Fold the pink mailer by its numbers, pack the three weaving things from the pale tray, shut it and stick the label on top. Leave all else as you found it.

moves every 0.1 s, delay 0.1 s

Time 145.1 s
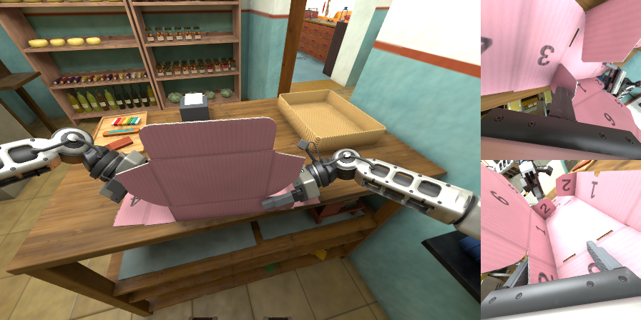C543 R512603324409540489505538593096e607568275 L455598317569570483571437532000e377547268 E500543

L532501491486508520500
L527502481489506515500
L519502480494503509500
L509501488
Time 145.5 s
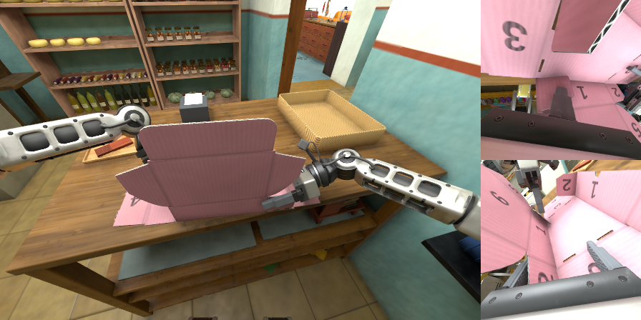C543 R512603324409540489505538593097e607568275 L468599314544581462589467532000e391546287 E500543

L503501496499501500500
hold
L498494507499500499500
L492481523
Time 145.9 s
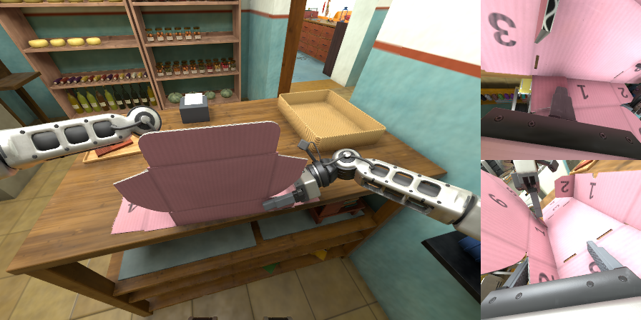C543 R512603324409539488504537593097e607568275 L471599311541582460590471532000e392546288 E500543

L485473537500501502540
L479475540501505509540
L473481540502509516540
L467487540503511522520
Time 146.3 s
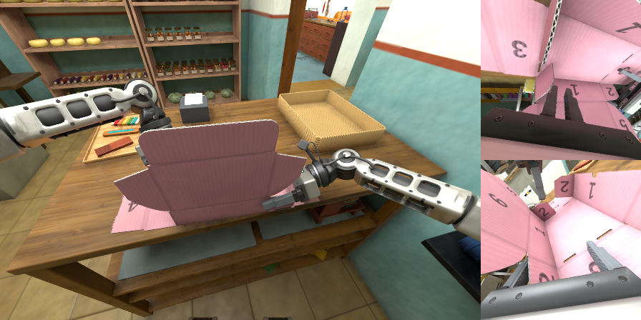C543 R512603324409540488504538592097e607568275 L465589324535584459592475529030e397541293 E500543

L470498533501510520500
L484519518497506511500
L495536507494502503500
L498543503493500500500
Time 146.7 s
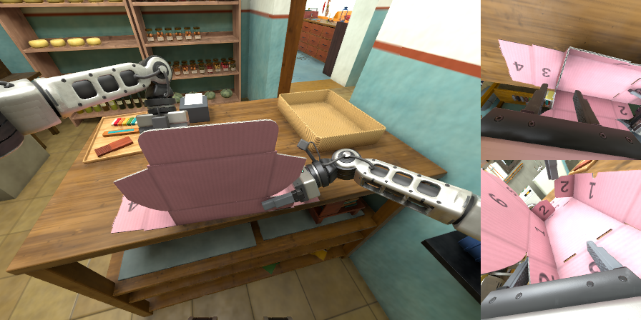C543 R512603324409540488504538592097e607568275 L454587337509590457599498517050e410537301 E500543

L500537500493500499500
L501527493495500499500
L502517485
L503508479499500500500e484500493
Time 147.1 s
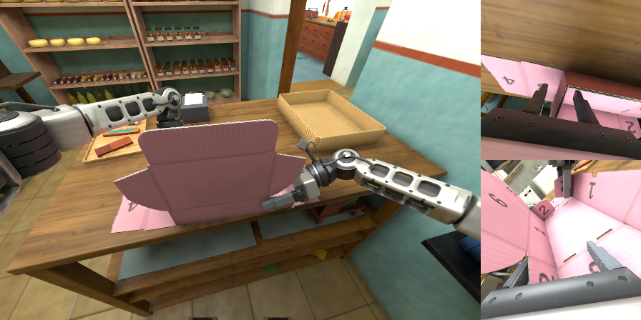C543 R512603324409540488504538592097e607568275 L454604336509584447599500516050e416545303 E500543

L504503477
L504502478
L503504480
L503505481
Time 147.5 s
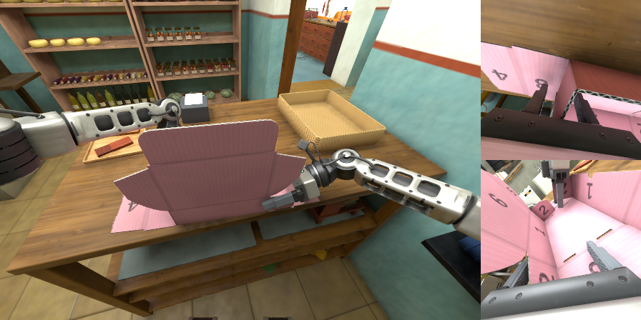C543 R512603324409540488504538592097e607568275 L455606328509584447599500516050e409545300 E500543

L502504485499500500460
L501503492499500500460
L500502498499500500460
L500501500499500500485
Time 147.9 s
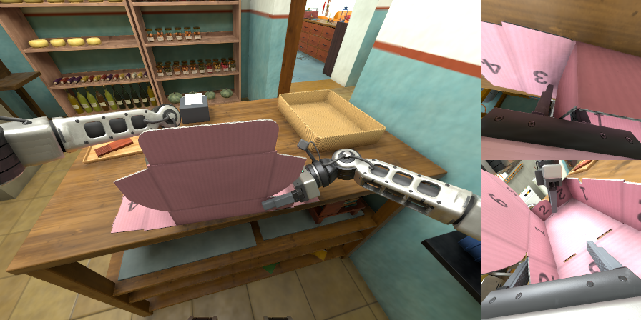C543 R512603324409540488504538592097e607568275 L457607321509584447599500516015e405545298 E500543

hold
hold
L501502500
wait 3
R507500497497499498503
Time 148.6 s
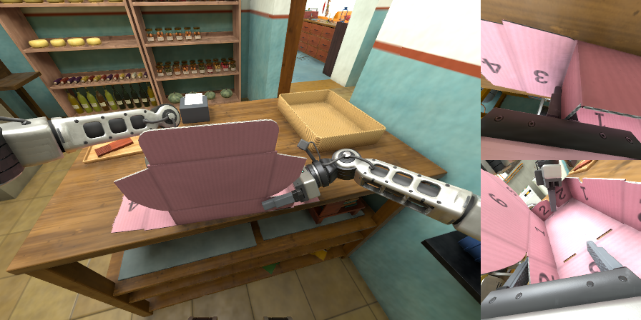C543 R512603324409540488505538592097e607568275 L456607321509584447599500516003e405545298 E500543

R514497495497498499460
R521498492498498501460
R523498492500498505460
R525499495501498507482 L499502499499501500500
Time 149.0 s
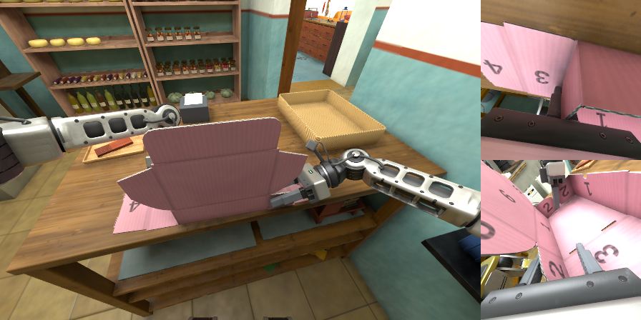C543 R518601321409538485502539592059e609567273 L457607321509584447599500517003e405545298 E500543

R522500499502498507500
R512500512
R500499524
R489498527500499500500
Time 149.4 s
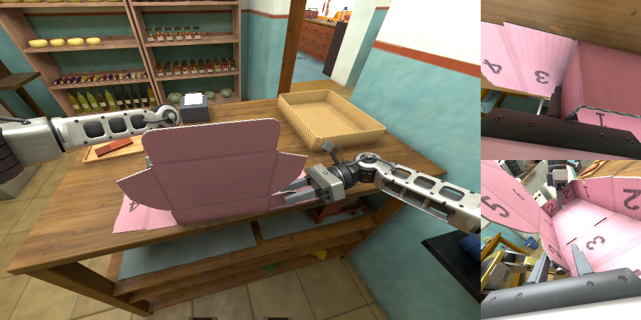C543 R525601324406531484497537593041e611568269 L457607321510584447599499517003e405545298 E500543

R481498523500498501500
R474499516500495501500
R470499510499492501500
R467500502499487502500
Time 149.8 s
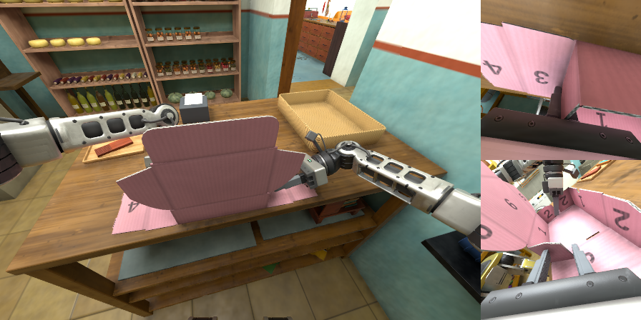C543 R517601332407530478490537592042e601571279 L456607322510584447598499518003e404545298 E500543

R468501494499483502500
R472501487499482503500
R475501481499483503500
R482502475499487502500
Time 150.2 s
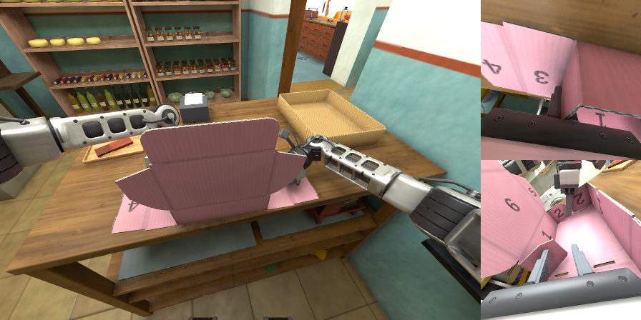C543 R504601329414525455466537586041e586572290 L456607321509584447599500517003e405545298 E500543

R488502474499493500500e501502498
R494502483499497500500e505500497
R498501494
hold
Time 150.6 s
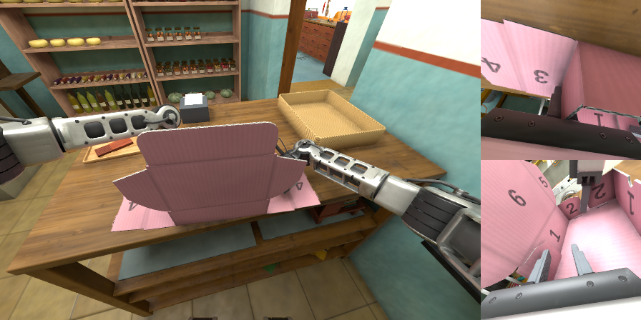C543 R500601321419524446457538582040e583573291 L456607321508584447599500515003e405545298 E500543

R502499502500502499460
R515495516501512498500
R531492531502522497500
R540492537502521497500
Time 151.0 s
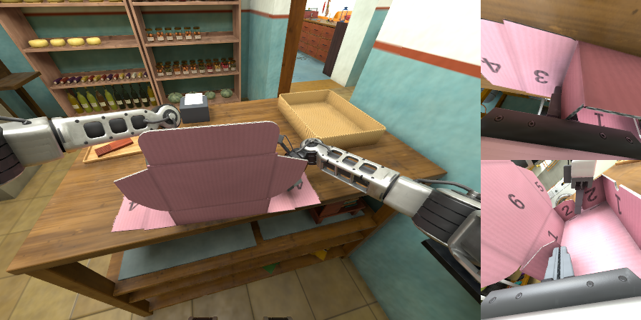C543 R504600325414526456467538587000e587573290 L457607321509584447599500516003e405545298 E500543

R540494537501514497500
R539497538502511491500
R538498539503510483500
R536500539504509475500
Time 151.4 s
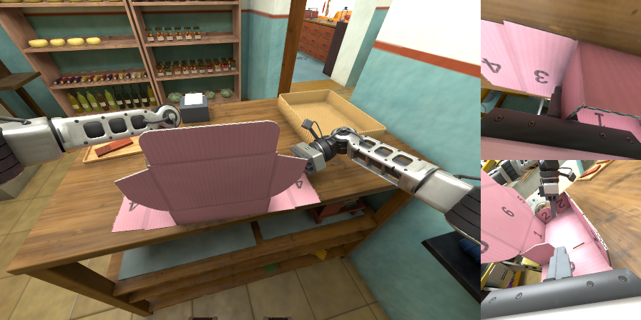C543 R520598339409533475488537592000e596567287 L457607321509584447599500516003e405545298 E500543

R532501540503508470500
R517503542501508467500
R500504539500507468500
R484503524500505479500
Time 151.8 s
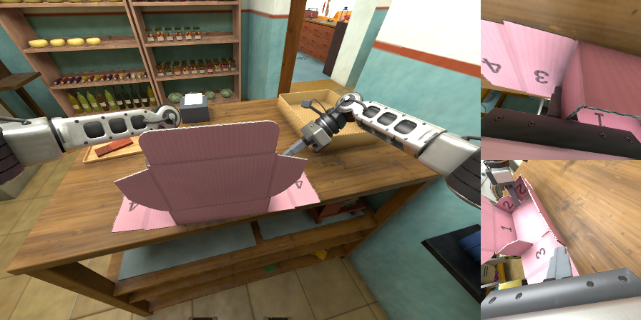C543 R532598359433573488518532593000e592554295 L457607321509584447599500516003e405545298 E500543

R474503507500503490500
R473504494499504495500
R476501485497508496500
R488500476494516492500
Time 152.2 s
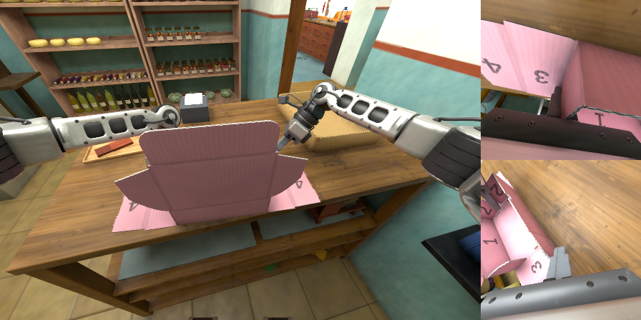C543 R522599361445583491530529591000e584549301 L457607321509584447599500516003e405545298 E500543

R496499469492524489500
R493498466490529487500
R485498468489529487500e506480499
R476498475489529487500
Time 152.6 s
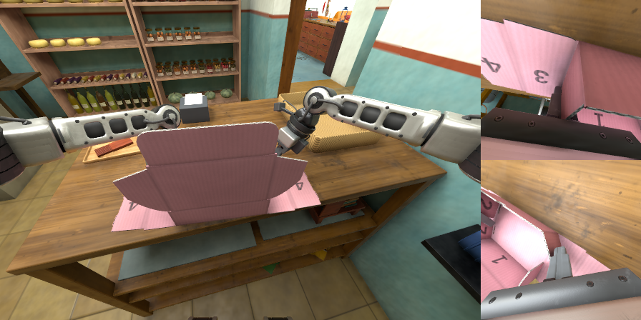C543 R519599348458591499564531570000e592545297 L456607321508584447599500515003e405545298 E500543

R470500483489529486500
R466501493490528487500
R465501504491526488500
R469501515493519491500
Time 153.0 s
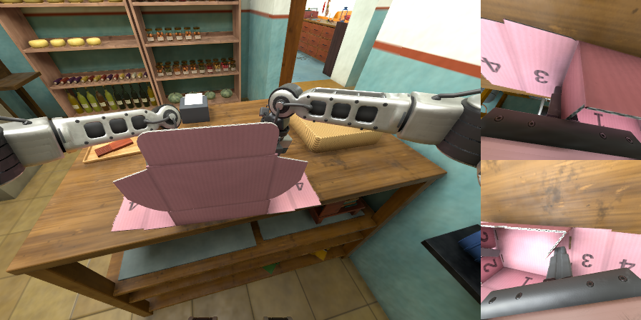C543 R506599342476597499592523532000e582538303 L456607321508584447599500516003e405545298 E500543

R474501520496512495500
R485501514498506498500
hold
R500500502
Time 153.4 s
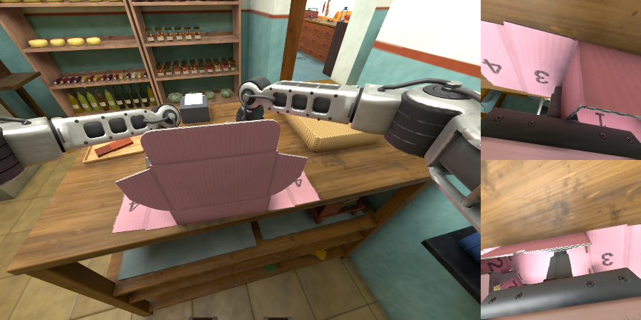C543 R497599348483599497597517516000e565537308 L457607321509584447599500517003e405545298 E500543

hold
hold
R502481493
R505464485
R517464484500499501500
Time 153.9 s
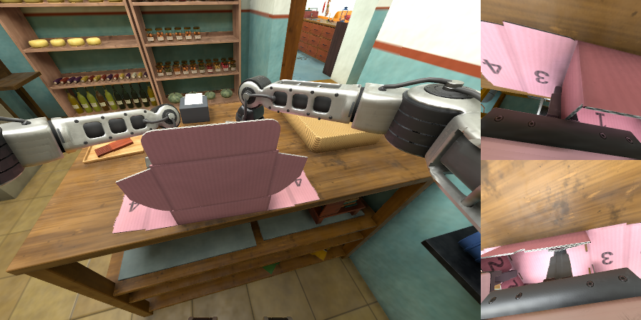C543 R497598348483598497597517516000e566536308 L457607321510584447599500517003e405545298 E500543

R530477488
R545488493500499502500
R553495496500498503500
R558499498499498503500
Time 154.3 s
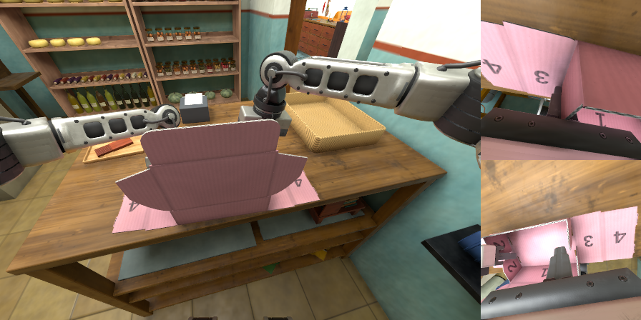C543 R510585342481598497597519518000e580530304 L457607321509584447599499517003e405545298 E500543

R558500498499498503500
R557500498499498503500
R556501499500497504500
R551509501500495508500 L499499499500501497500
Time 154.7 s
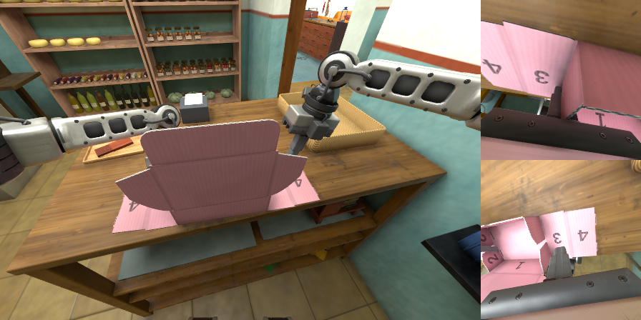C543 R535584341476597496595524520000e599532293 L457607321509584447599499517003e405545298 E500543

R543520502500492512500 L499495499500501494500
R529532503501491515500e516519482 L500492500501500492500
R517537502502491515500e508519490 L500492501501500492500
R508525501501494509500 L499492501501500492500
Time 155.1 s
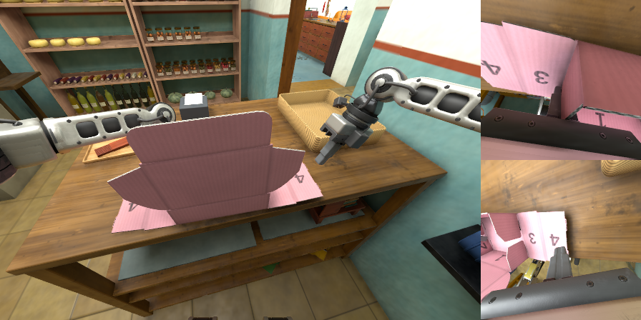C543 R553592342461592493587540530000e610539282 L456605321515584447598493516003e402545296 E500543

R500509500 L499492500501500493500
R486500498501498504500
R474499495501496508540
R472495495502494514540 L501503500499500502500
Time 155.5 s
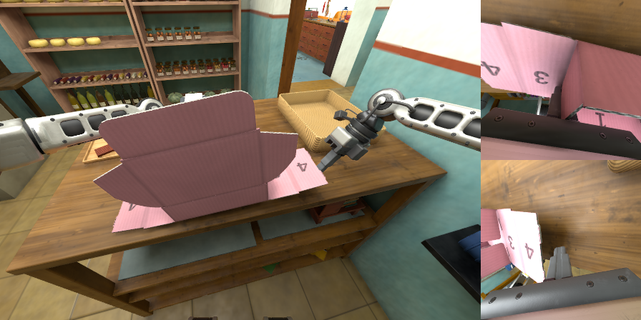C543 R553598341452587492580548536000e611543281 L456602321522583449597484516003e399545294 E500543

R474490496502493519540 L501506500499500505500
R470490495501494523518 L504506502500499505500
R467492494499496524500 L503506502499499505500
R463495492497498523500 L504506502499499505500
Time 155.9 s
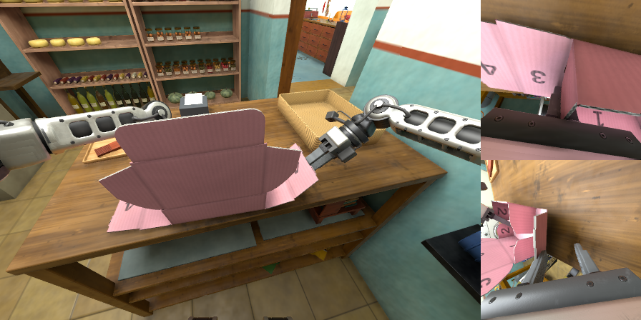C543 R543596340435575489565563543052e610547281 L456604321516584447598490515004e402545296 E500543

R462497491497499521500 L504506502499499505500
R463497491498500515500 L502505500500499504500
R464497490499500508500
R464497489499500505500 L500503500
